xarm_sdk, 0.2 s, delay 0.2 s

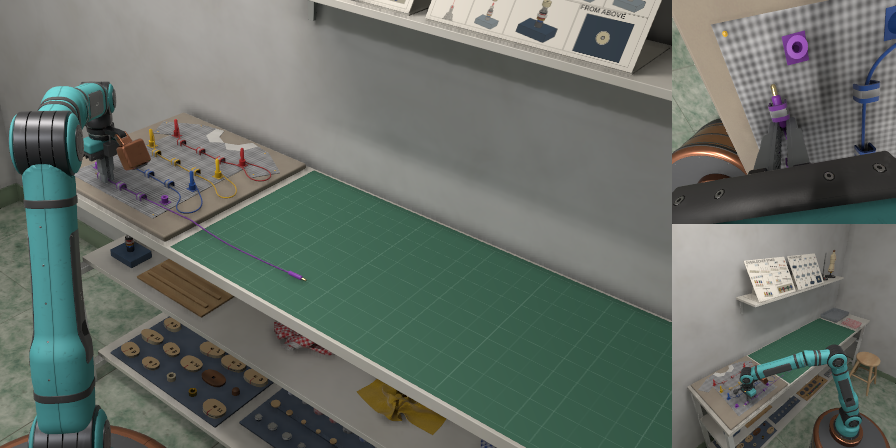R 457 637 34, 0 0 -100, 98 21 0, 9. Base. Camera -240 -1155 1054, 54 65 -53, 78 -62 4
arm.set_servo_cartesian([457.2, 637.5, 34.0, -180.0, 0.0, 102.0])
arm.set_gripper_position(67)
base.move(0.0, 0.0, 0.0)

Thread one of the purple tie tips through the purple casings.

arm.set_servo_cartesian([456.9, 639.2, 34.3, -180.0, -0.1, 102.0])
arm.set_gripper_position(215)
base.move(0.0, -0.2, 0.0)
